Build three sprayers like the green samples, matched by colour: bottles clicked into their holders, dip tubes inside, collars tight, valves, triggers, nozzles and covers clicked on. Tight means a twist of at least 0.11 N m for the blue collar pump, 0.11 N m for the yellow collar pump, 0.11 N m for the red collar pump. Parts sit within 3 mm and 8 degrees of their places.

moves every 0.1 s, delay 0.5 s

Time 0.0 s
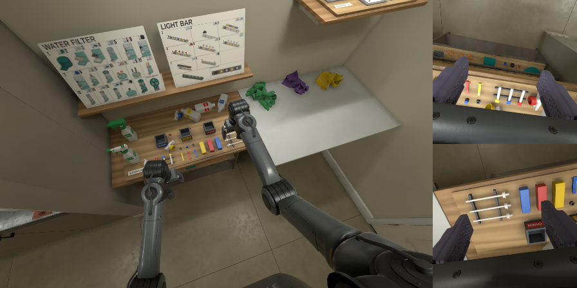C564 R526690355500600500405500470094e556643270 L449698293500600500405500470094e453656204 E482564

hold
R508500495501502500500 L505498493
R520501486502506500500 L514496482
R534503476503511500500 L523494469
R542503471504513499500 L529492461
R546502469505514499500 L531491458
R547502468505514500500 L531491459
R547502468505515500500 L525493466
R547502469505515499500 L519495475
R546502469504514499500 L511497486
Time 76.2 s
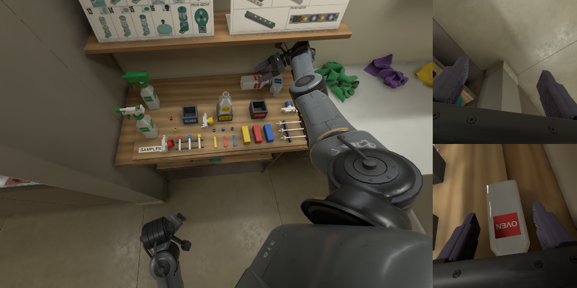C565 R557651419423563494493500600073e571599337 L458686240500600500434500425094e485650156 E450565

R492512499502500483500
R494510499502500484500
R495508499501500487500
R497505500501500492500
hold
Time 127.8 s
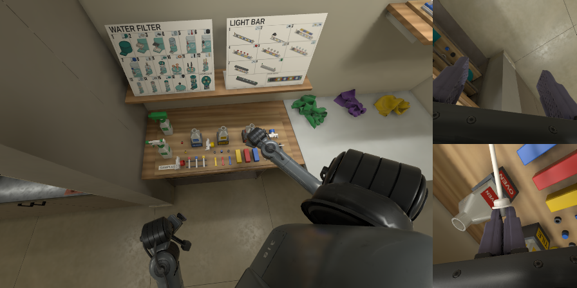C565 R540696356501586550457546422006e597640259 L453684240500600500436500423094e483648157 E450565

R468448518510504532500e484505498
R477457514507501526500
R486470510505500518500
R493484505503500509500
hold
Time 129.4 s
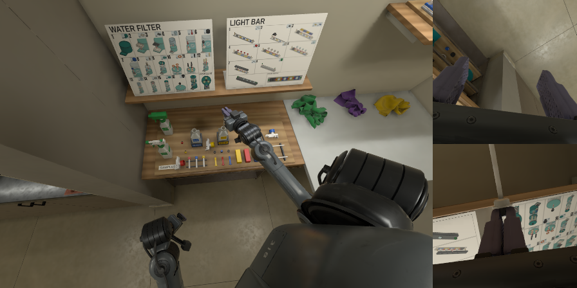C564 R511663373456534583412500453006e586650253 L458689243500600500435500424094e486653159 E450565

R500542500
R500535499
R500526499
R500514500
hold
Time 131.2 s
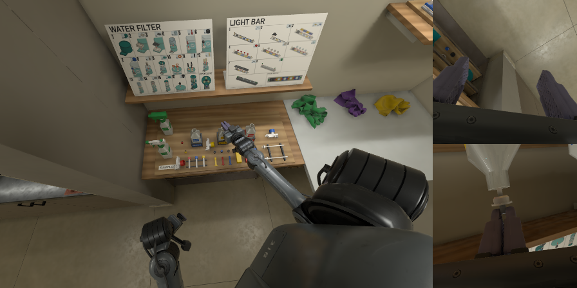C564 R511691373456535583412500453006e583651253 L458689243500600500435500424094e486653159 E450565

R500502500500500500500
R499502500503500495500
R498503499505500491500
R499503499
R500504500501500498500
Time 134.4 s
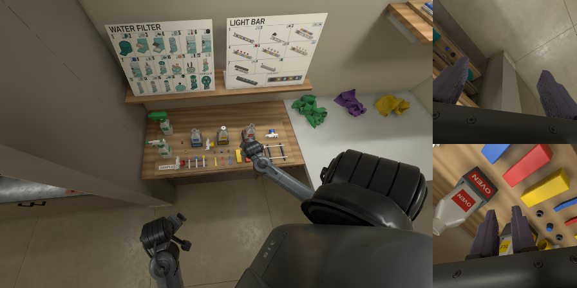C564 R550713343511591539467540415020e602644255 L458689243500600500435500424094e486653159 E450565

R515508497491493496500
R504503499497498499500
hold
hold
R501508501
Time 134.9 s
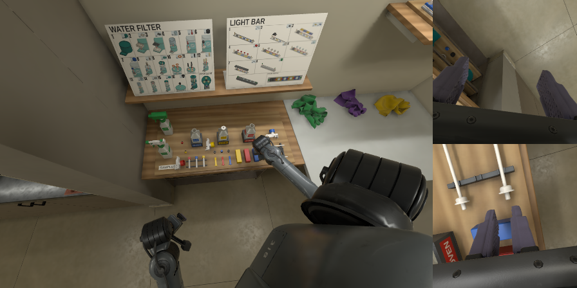C564 R575726336533594505507502400020e598646258 L458689243500600500435500424094e486653159 E450565

R501516501
R500518501
R500516501
R500514500
R500510500
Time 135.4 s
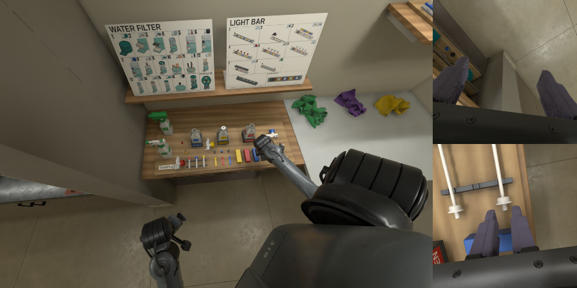C564 R576728336534594503509500400020e597647258 L458689243500600500435500424094e486653159 E450565

R500505500
hold
hold
R500500500500500500479
hold
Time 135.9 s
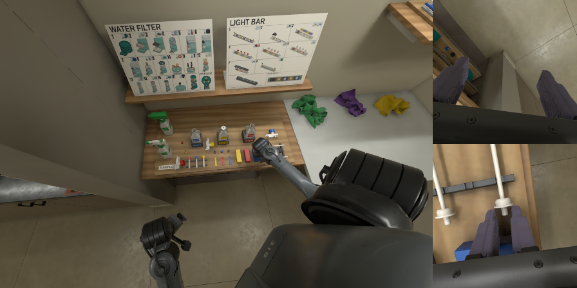C564 R576736336534594503509500400020e596648261 L458689243500600500435500424094e486653159 E450565

hold
hold
hold
hold
hold
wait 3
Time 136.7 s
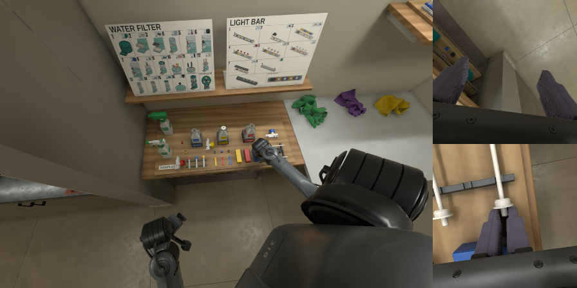C564 R576737336534594503509500400007e596648261 L458689243500600500435500424094e486653159 E450565

R499488500
R496477501501502500500
R486472503504508502500
R472470506508514504500
R458467510513518509500
R451465514519520513500
R448465515522520518500
R447465516523519521500e499500493
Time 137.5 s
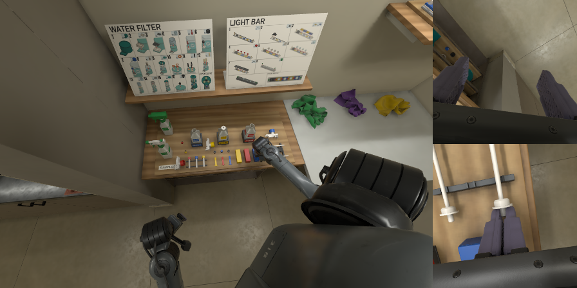C564 R575730337533594503506501400006e596647259 L458689243500600500435500424094e486653159 E450565

R446465515522519523500e495501493
R445464515521519525500e493502496
R445464515519518526500e485505493
R445465515517517527500e475508489
R445465515515516528500
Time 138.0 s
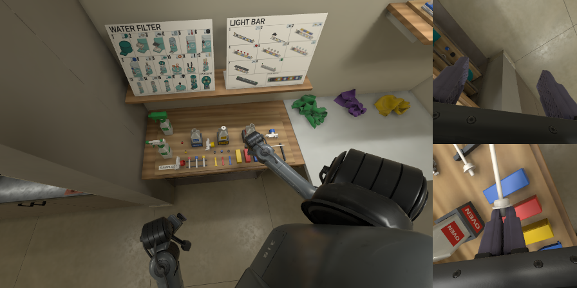C564 R550711343515596525468529410006e595648257 L458689243500600500435500424094e486653159 E450565

R445465515513515528500
R445465515511513528500
R445465516510510527500
R447465517512504520500
R447466518513499513500
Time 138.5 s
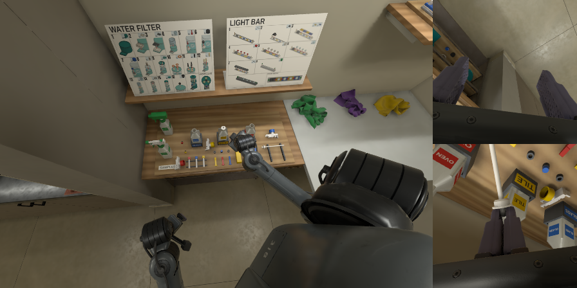C565 R514687350485580558426529440006e579646251 L453684240500600500436500423094e483648156 E450565

R449467519514496509500
R451469519513496507500
R462475515510497505500
R474482511507498504500
R487492505
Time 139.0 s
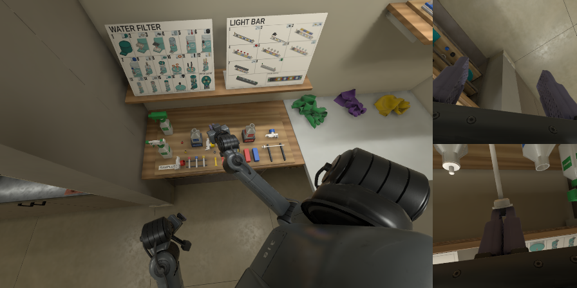C564 R490672361466554577409502458006e565653253 L458689243500600500435500424094e486653159 E450565

R496498501501499500500
hold
hold
hold
hold
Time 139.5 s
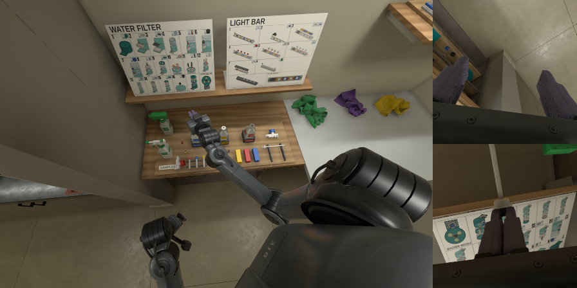C565 R464654367456534583412500453006e550648259 L454684240500600500436500423094e483648156 E450565

R500508500
R500516500
R500520500
R500521500
R500529500
R500537500
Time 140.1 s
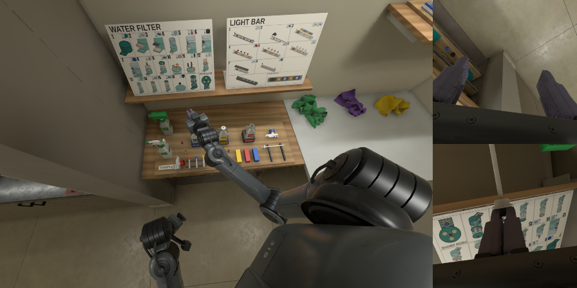C564 R469659369456534583412500453006e555653261 L458689243500600500435500424094e486653159 E450565

R501542500
R501542500
R500535500
R500526500
R500514500
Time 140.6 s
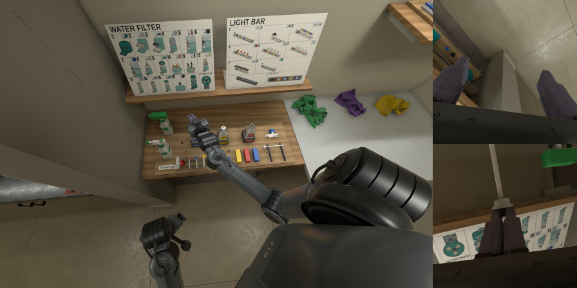C564 R469673369456534583411500453006e556653261 L458689243500600500435500424094e486653159 E450565

hold
hold
hold
R500503500498500503500
R500506500497500506500
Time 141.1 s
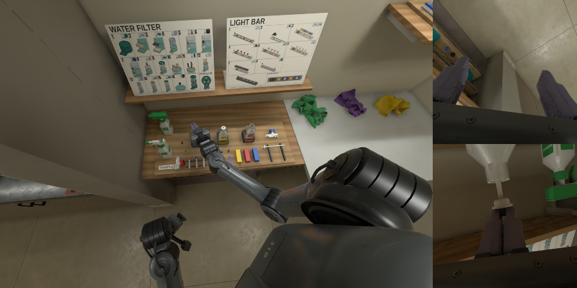C564 R469691369456534583411500454006e556653263 L458689243500600500435500424094e486653159 E450565

R501508500496500506500
R501507500496500505500
R501504500498500503500
R501502500
R500502500503500495500
R498502500505500491500
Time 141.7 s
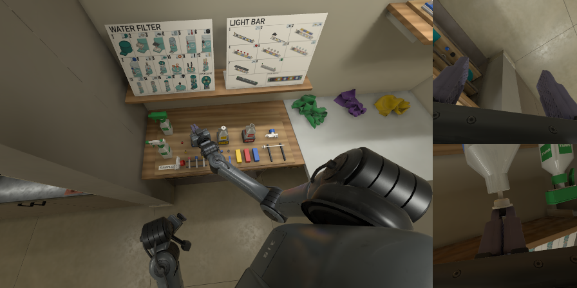C564 R469693369454534582412494454006e556653263 L458689243500600500435500424094e486653159 E450565

R498503500504500493500
R499504500
hold
hold
R500500500
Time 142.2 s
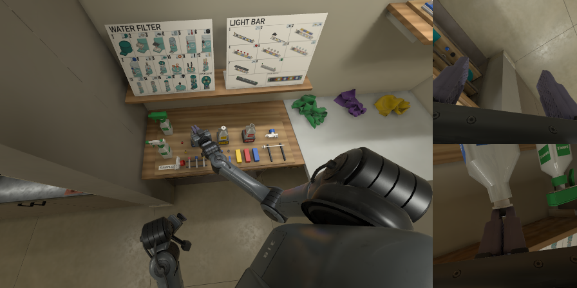C564 R469695369455535582412495453006e555653263 L458689243500600500435500424094e486653159 E450565

hold
R500500500500500500511
hold
hold
hold
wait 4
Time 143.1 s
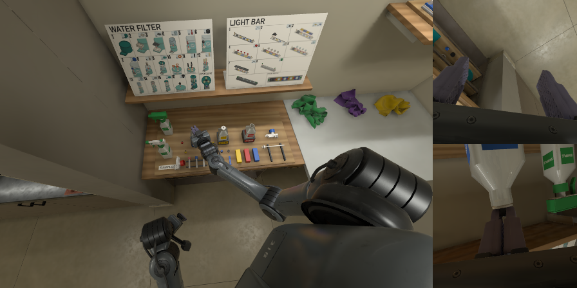C564 R469696369456535583411500453006e555653263 L458689243500600500435500424094e486653159 E450565

R508493491500500499500
R519488483499499495503
R536496482496498485500
R551505487494497475500
R560511490492494468500
R564516489490492465500
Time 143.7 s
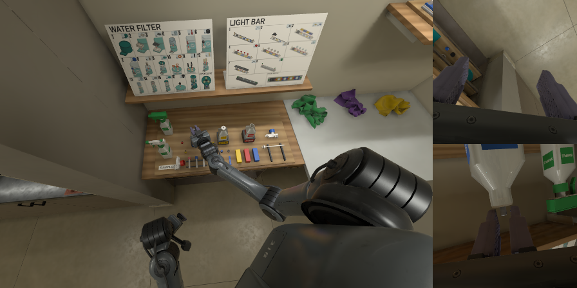C564 R470695368457535583411500453017e556653262 L458689243500600500435500424094e486653159 E450565

R564520490488489465500
R564522490486487466500
R564524492484486467500
R564526493482484468500
R563527494481483470500
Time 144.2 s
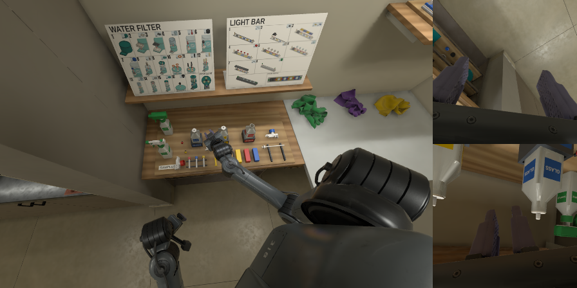C564 R497698360473562574424533444020e575653258 L458689243500600500435500424094e487653159 E450565

R564526496480482472500
R563525498478482476500
R562524500477483479500
R560523502478486482500
R557520505480490485500
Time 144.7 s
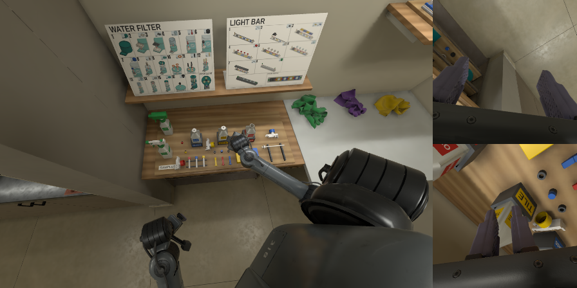C564 R532711355502589546471544415020e593649266 L458689243500600500435500424094e487653159 E450565

R546515504485496490500
R531509503491501494500
R515505501496502497500
hold
R500500501
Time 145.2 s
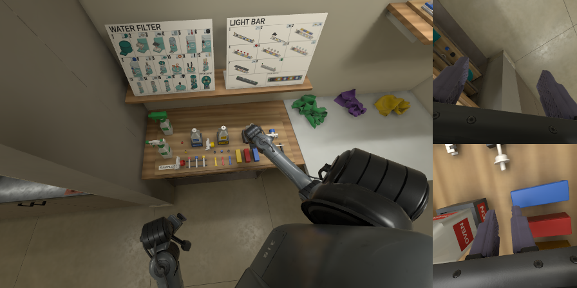C564 R566724355529595511510509401020e590649271 L458689243500600500435500424094e486653159 E450565

hold
hold
hold
R501508500
R501516500
R501519500
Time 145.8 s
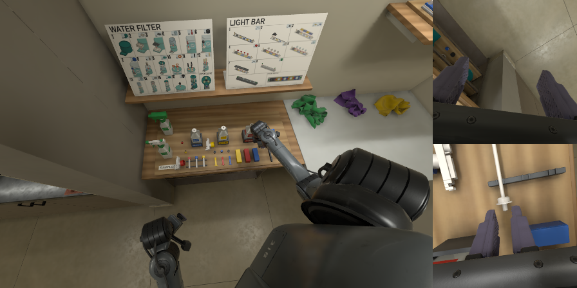C564 R574727356534594503509500400020e589649274 L458689243500600500435500424094e486653159 E450565

R500517500
R500513500
R500510499
R500505500500499500500
hold
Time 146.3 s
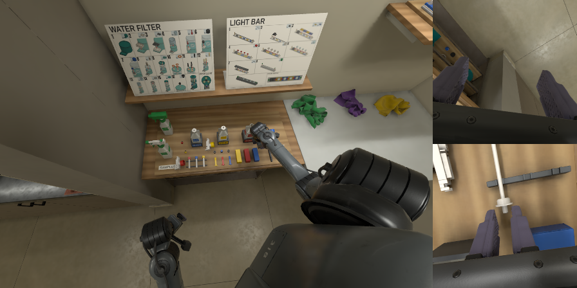C564 R574732356534594503509500400020e589649276 L458689243500600500435500424094e486653159 E450565

R500500500500500500500
R500500500500500500479
hold
hold
hold
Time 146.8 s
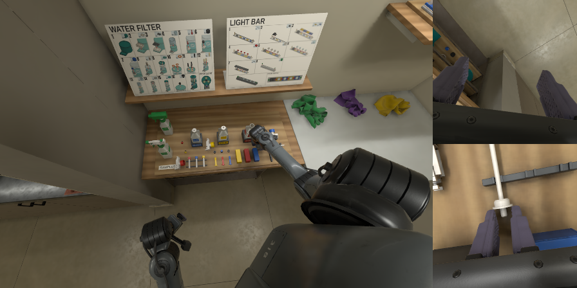C564 R574736356534594503510500400020e588649278 L458689243500600500435500424094e486653159 E450565

hold
hold
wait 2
R500489500
R500478500
R500474500501501500500
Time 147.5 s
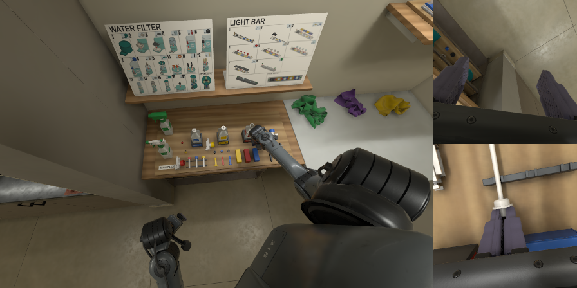C564 R574737356534594503510500400006e588649278 L458689243500600500435500424094e486653159 E450565

R499473500503503501500
R497467503512509503500
R496461505521516506500
R495460506526521510500
R494461507529523513500e525490475
R492463508530523516500e523489477
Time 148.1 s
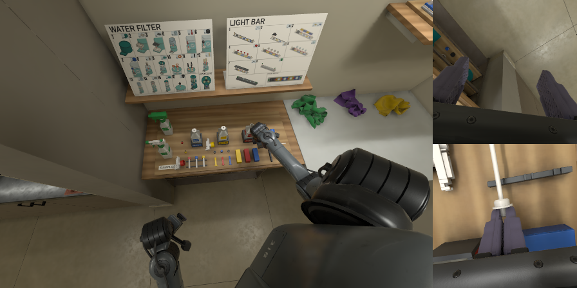C564 R574727356534594504509502400006e590649273 L458689243500600500435500424094e486653159 E450565

R492466508529522518500e518490478
R491468509528521521500
R489469509527519523500
R488468510526518525500
R486465513525517528500
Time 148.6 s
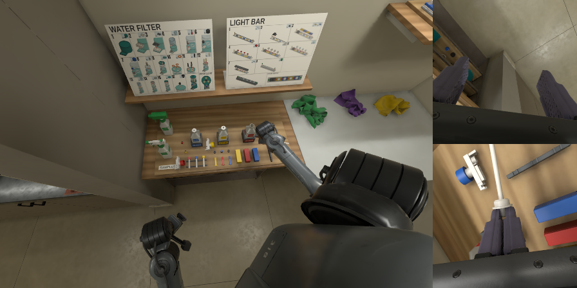C564 R571706359524590535471541414006e602645260 L458689243500600500435500424094e486653159 E450565

R484461516524515530500
R483457518522512531500
R482454521520509531500e488502493
R482453521517507529500
R485460517513505523500
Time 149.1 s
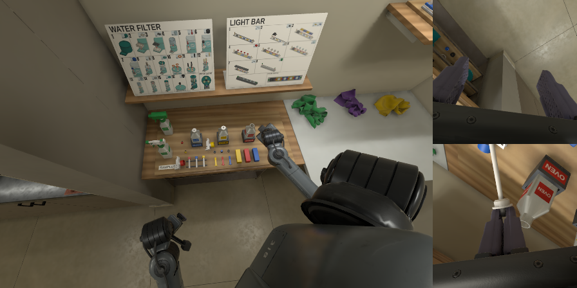C564 R566688364509570571424551459006e596645243 L458689243500600500435500424094e486653159 E450565

R489473512509503516500
R494486506504501508500
R499496502501500502500
hold
R500501500
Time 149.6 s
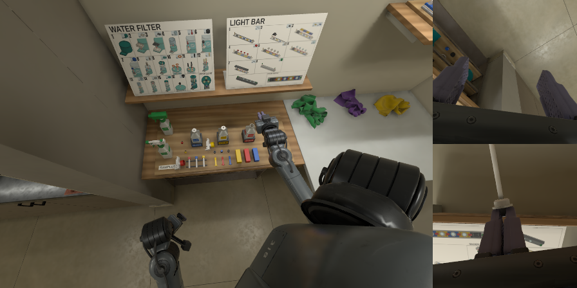C565 R551659373493540591401510488006e583642238 L454684240500600500436500423094e483648157 E450565

R500501500
R500508500
R500516500
R500519500
R500521500
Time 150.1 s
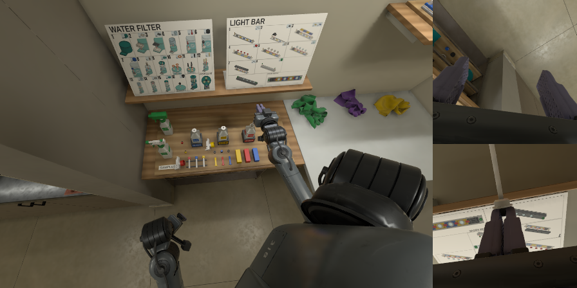C565 R549654375491534594400500490006e582642239 L454684240500600500436500423094e483648156 E450565

R500529500
R500538500
R500543499
R499542499
R500535500
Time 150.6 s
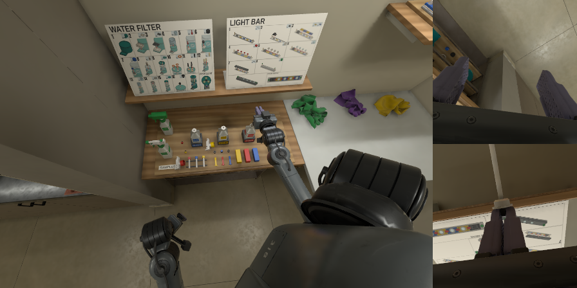C565 R549661375491534594400500490006e582642238 L453684240500600500436500423094e483648156 E450565

R500526500
R501514500
hold
hold
hold
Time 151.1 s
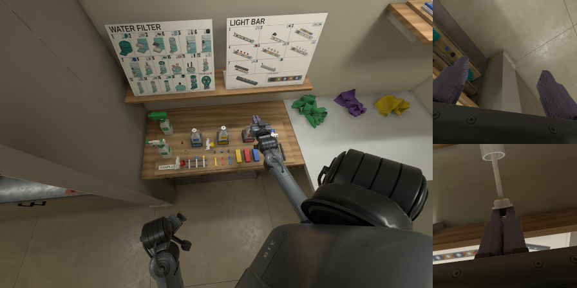C565 R549681375491534594400500490006e579644240 L454684240500600500436500423094e483648156 E450565

R500503500499500503500
R500506500499500506500
R501507500499500507500
R501507500499500507500
R501505500
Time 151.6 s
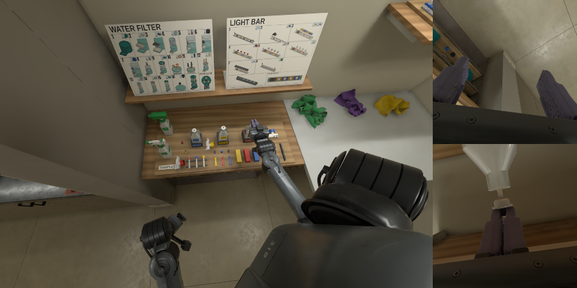C565 R549686375491534593400500490006e579644240 L453684240500600500436500423094e483648156 E450565

R501502500500500500500
R499502500501500494500
R498502500501500490500
R498503500501500493500
R500504500500500497500
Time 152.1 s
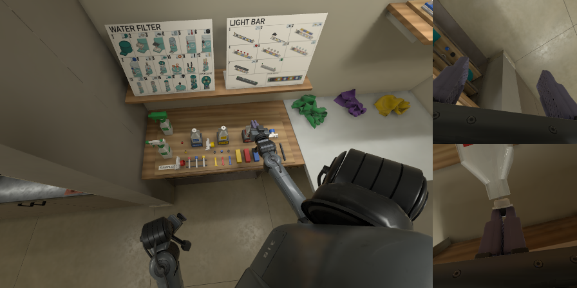C565 R549690375487535593401489490006e579644241 L454684240500600500436500423094e483648156 E450565

hold
hold
R500500500
hold
R500500500500500500511
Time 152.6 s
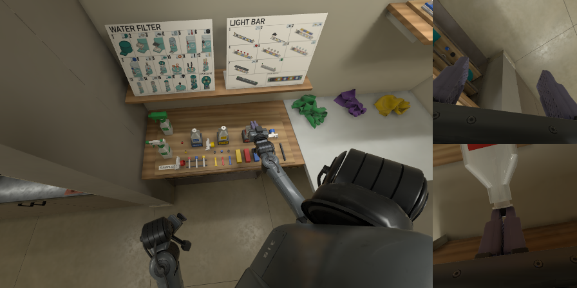C565 R549691375491535593400499490006e578644242 L453684240500600500436500423094e483648156 E450565

hold
hold
hold
hold
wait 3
R500493490500499500500
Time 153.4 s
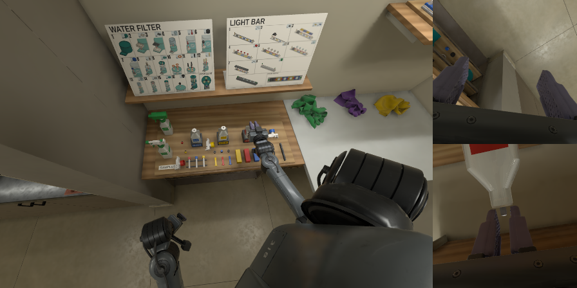C565 R549691375491535593400500490017e578644242 L454684240500600500436500423094e483648156 E450565

R499486480498497497531
R490488475493491488500
R477492476489483479500
R465499476486478473500
R457507474485476471500
R451514474486475471500
R449520476487476471500
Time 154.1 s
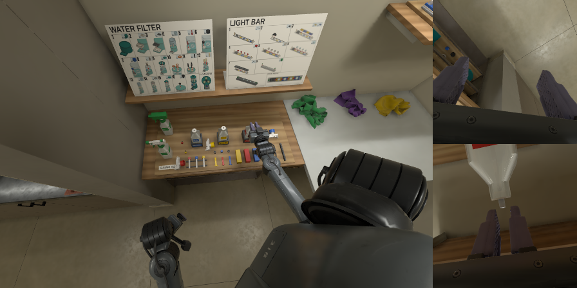C565 R548688369489538592401504486017e582642236 L454684240500600500436500423094e483648156 E450565

R448525481488477471500
R448528485488477472500
R450532491487478472500
R453534497486479472500
R458534506485480472500
